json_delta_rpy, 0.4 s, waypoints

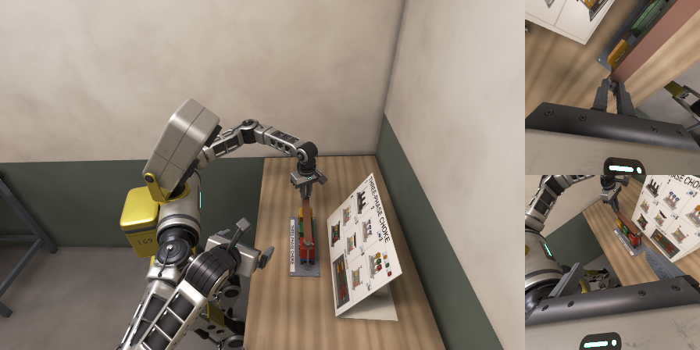R 245 -264 395, 38 72 -58, 83 -54 -13, 110. L 499 104 163, -1 1 -100, -97 -24 0, 15. Base. Camera 251 -742 988, 8 77 -63, 98 -16 -8

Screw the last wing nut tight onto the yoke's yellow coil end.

{"right": {"position": {"x": 0.5, "y": 0.0, "z": -0.1}}, "left": {"position": {"x": 0.5, "y": -0.9, "z": -0.1}, "rotation": {"roll": -0.7, "pitch": -0.1, "yaw": -48.3}, "grip": 0.07}}
